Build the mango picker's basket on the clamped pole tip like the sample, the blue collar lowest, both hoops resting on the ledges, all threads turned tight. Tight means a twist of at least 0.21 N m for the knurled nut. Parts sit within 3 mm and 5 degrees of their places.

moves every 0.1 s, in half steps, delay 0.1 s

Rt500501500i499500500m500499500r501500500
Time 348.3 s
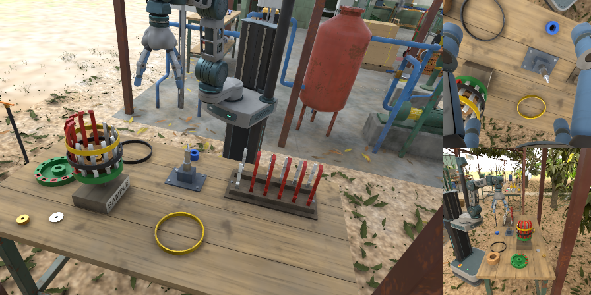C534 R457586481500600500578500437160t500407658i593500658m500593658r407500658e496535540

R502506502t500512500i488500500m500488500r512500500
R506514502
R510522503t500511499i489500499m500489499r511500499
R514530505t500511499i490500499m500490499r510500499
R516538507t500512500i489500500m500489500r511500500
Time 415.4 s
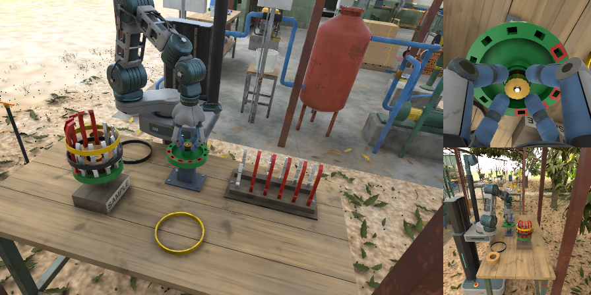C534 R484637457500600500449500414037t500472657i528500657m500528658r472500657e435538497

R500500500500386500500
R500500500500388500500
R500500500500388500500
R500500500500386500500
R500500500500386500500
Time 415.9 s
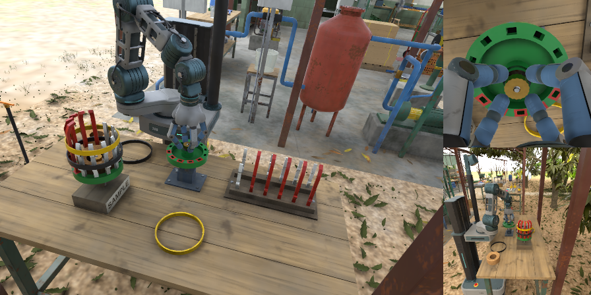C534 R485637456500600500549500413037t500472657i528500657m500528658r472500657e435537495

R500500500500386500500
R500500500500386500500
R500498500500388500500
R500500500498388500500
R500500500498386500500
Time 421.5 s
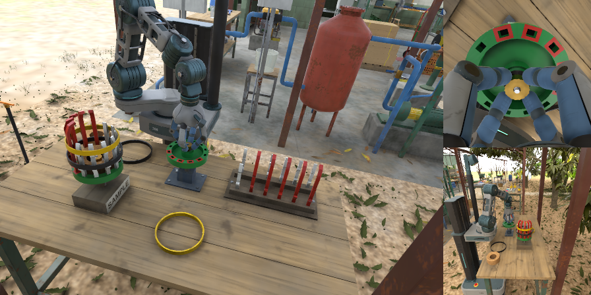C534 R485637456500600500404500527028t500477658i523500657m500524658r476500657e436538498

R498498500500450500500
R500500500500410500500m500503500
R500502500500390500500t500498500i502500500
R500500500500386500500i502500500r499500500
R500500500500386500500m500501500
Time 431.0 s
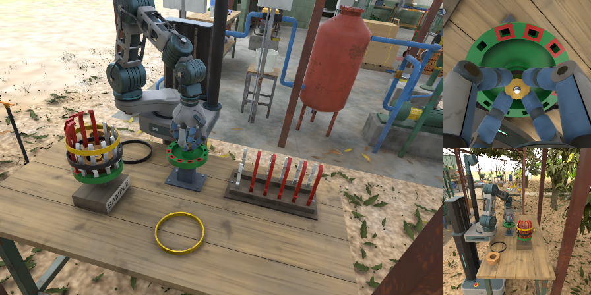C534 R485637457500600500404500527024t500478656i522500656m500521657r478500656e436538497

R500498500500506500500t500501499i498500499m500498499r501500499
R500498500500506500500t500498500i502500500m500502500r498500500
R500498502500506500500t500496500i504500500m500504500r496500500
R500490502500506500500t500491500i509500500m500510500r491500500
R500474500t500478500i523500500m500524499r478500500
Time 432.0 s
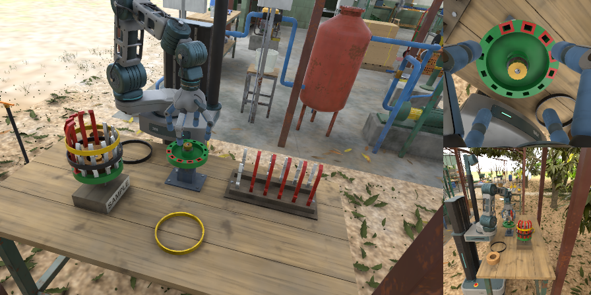C534 R485623457500600500405500530126t500427658i572500658m500572658r428500658e431536500

R500484498m500506499
hold
hold
hold
B499500495
B496500486
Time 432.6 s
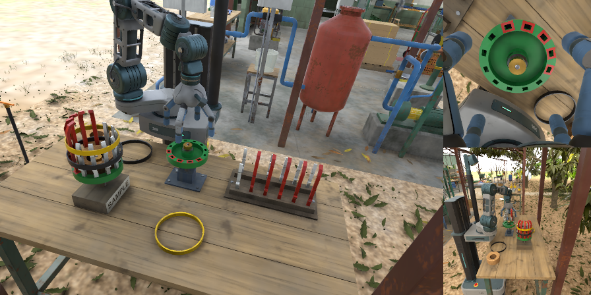C534 R485620457500600500404500529143t500419658i581500658m500581657r419500657e431536501

B493500475
B490500465
R498500500 B488501455
B485501446
B483501440
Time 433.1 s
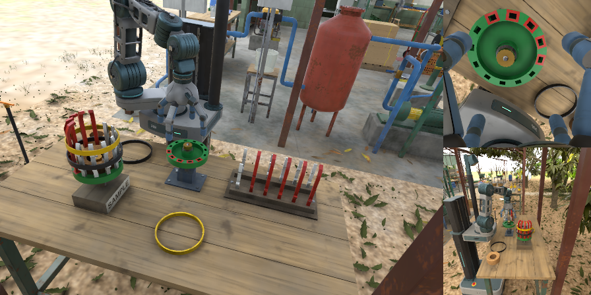C534 R477620459500600500408500539144t500419658i581500658m500581657r419500657e428536508

B481501435
B480501429
B479502425
B478502423
B477502423
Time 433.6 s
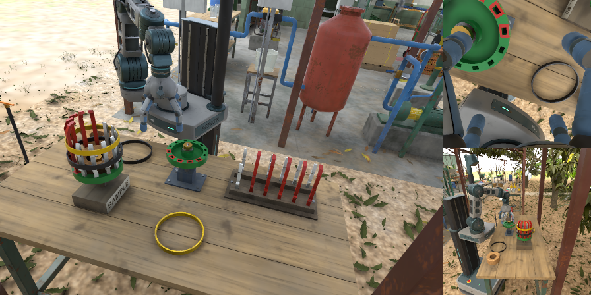C534 R458620467500600500421500562144t500419658i581500658m500581657r419500657e424536528

B478502424
B479502425
R498500500 B480502429
B481501434
B482501440
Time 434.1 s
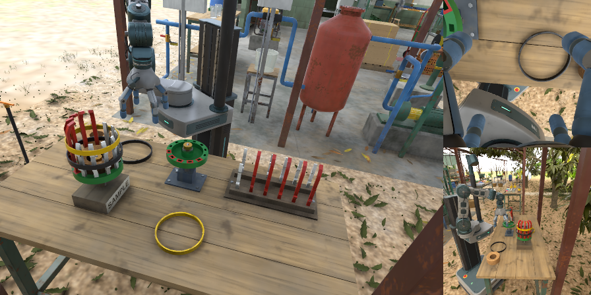C534 R442620483500600500443500582144t500419658i581500658m500581657r419500657e426536551

B484501446
R502500500 B487501454
B490501463
B493501473
B496501483
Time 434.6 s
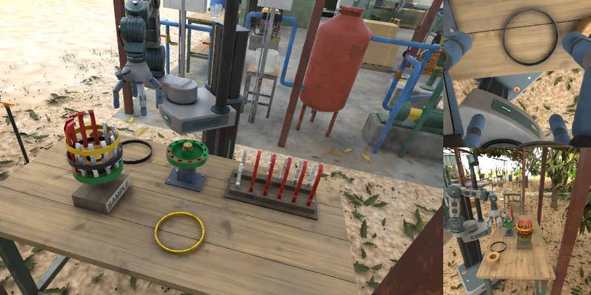C534 R434620495500600500460500591144t500419658i581500658m500581657r419500657e431536565

R500500498 B498500494
B494500501
B485500506
R504498502 B475500512
B465500518
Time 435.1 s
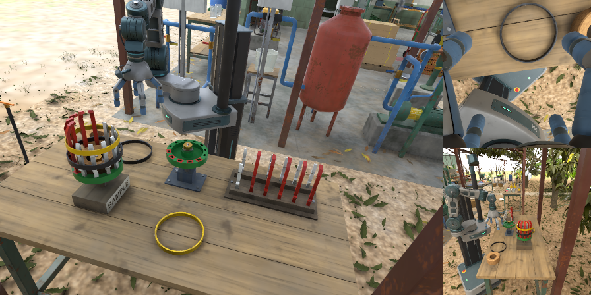C534 R435620498501600500462500593144t500419658i581500658m500581657r419500657e435536568

B457499523
B449499525
B443499526
B438498528
B435498531
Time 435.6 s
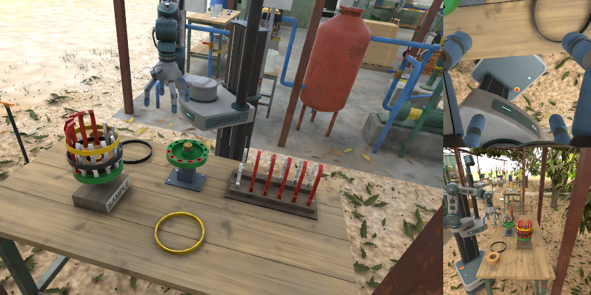C534 R463620506501600500455500589144t500419658i581500658m500581657r419500657e457536576

B433498529
B434498528
R500500500 B436498528
B439498526
B444498523
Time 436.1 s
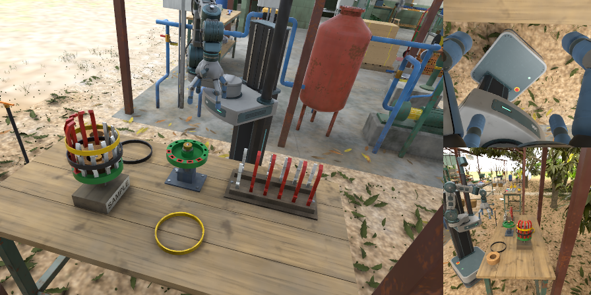C534 R502620522500600500445500584144t500419658i581500658m500581657r419500657e489536590

B452499520
B460499516
B468499513
R498500500 B478499509
B488499503
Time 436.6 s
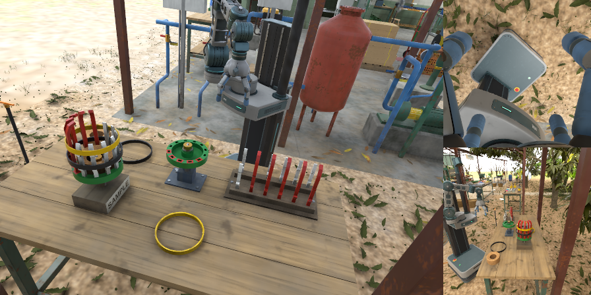C534 R528620535500600500439500579144t500419658i581500658m500581657r419500657e509536602

R496502498500500500500 B500499504
B512500513
B525500528
B537501544
R500500498 B547502556
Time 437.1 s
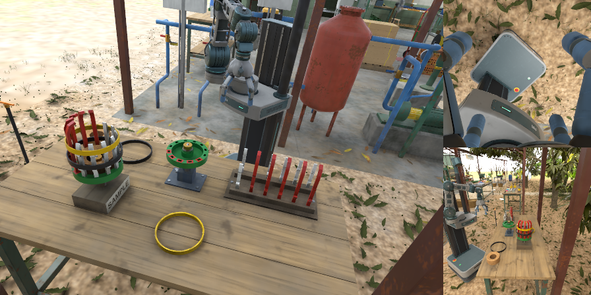C534 R530620532500600500436500577144t500419658i581500658m500581657r419500657e508536598

B554503566
R502500498 B559504570
R500500498500498500500 B562504573
B562504571
B559504568
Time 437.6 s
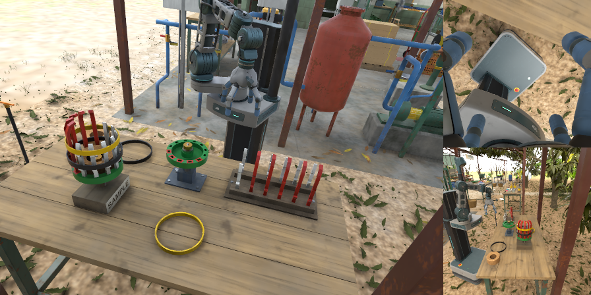C534 R532620505500600500419500558144t500419658i581500658m500581657r419500657e495536564

B553503561
B544502551
B534502539
B522501526
B510501509
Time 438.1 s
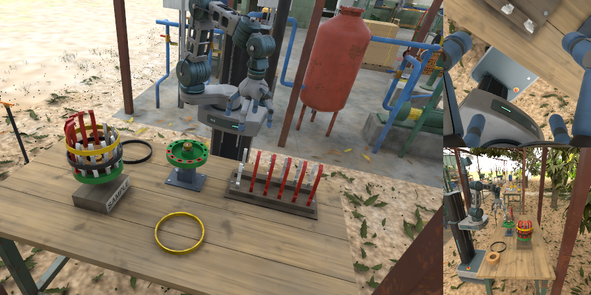C534 R539620481500600500408500539144t500419658i581500658m500581657r419500657e490536531

R498498504500502500500
hold
hold
hold
hold
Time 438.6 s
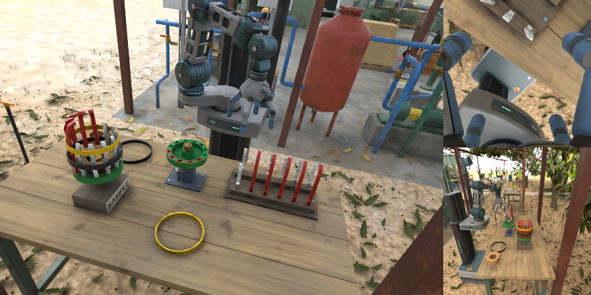C534 R539620480500600500408500538144t500419658i581500658m500581657r419500657e490536528

R478502495 B500500500
R453506491
R423510488
R403512490500502500500
R390514496
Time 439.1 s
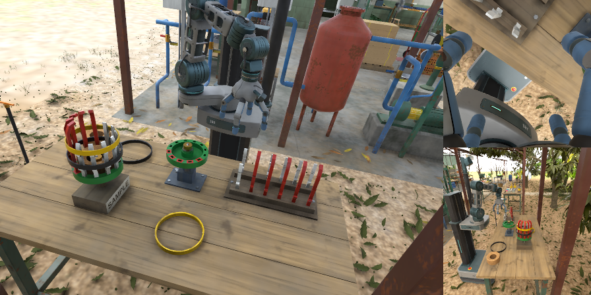C534 R530621478500600500408500538144t500419658i581500658m500581657r419500657e486536532

R382516505
R380516511
R383518517500502502500
R385520523
R385522527
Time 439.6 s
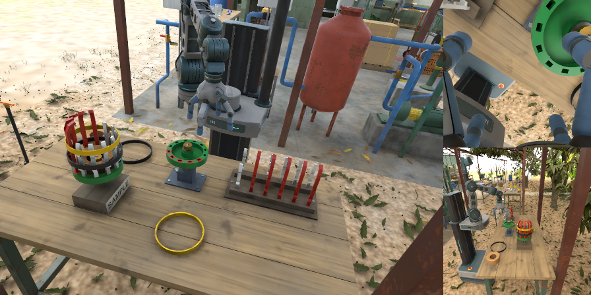C534 R499625479501600500408500539144t500419658i581500658m500581657r419500657e479535544

R385522529
R385524529
R385526529
R388528531
R388530531
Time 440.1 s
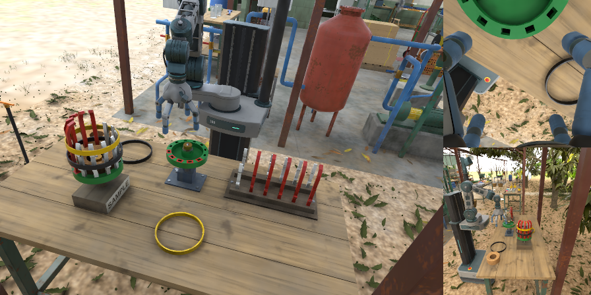C534 R468632486501600500408500540144t500419658i581500658m500581657r419500657e477535550

R387530529
R387528529
R388528531498498502500e459516488
R385530529e451522487
R386530531
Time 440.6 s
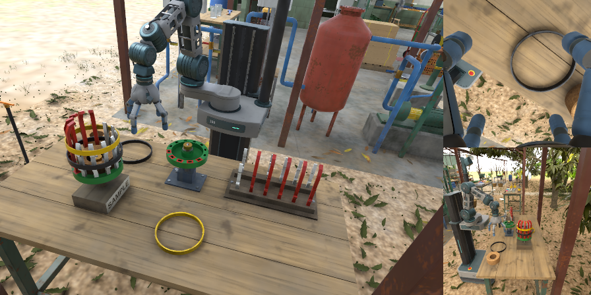C534 R438640494501600500408501539144t500419658i581500658m500581657r419500657e470537547

R387530525
R387528525
R385528529500498502500
R387528527
R393526524
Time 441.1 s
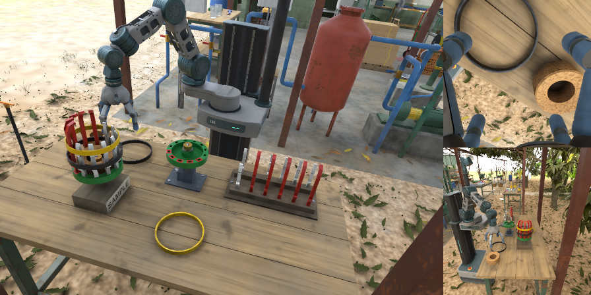C534 R407648502501600500408501538144t500419658i581500658m500581657r419500657e453545542

R403524522e440544494
R423520517
R447514511
R474506502
hold
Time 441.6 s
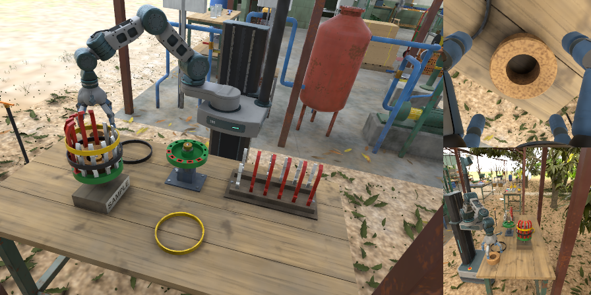C534 R384654508501600500407501538144t500419658i581500658m500581657r419500657e439555540

hold
hold
hold
R500500500
R498508498t500511500i489500500m500488500r512500500
R498524498
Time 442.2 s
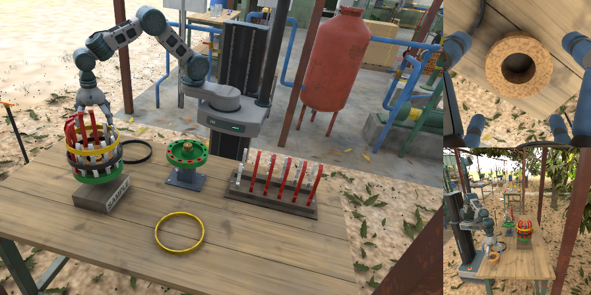C534 R383654508500600500407500538144t500419658i581500658m500581657r419500657e438555540

R498538496500498500500t500511500i489500500m500488500r512500500
R500548498t500511500i489500500m500488500r512500500
R500550498t500511500i489500500m500488500r512500500
R500542500t500511500i489500500m500488500r512500500
R500528500t500500499i499500500m500498500r501500500
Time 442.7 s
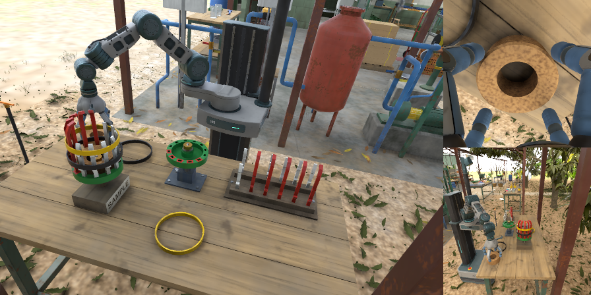C534 R383664507500600500407500537107t500437658i564500658m500563657r437500658e435559537

Rt500504500i496500500m500494500r507500500
Rt500507500i492500500m500490500r510500500
Rt500508500i489500500m500488500r512500500
Rt500508500i488500500m500487500r513500500
Rt500509499i487500499m500486499r514500499
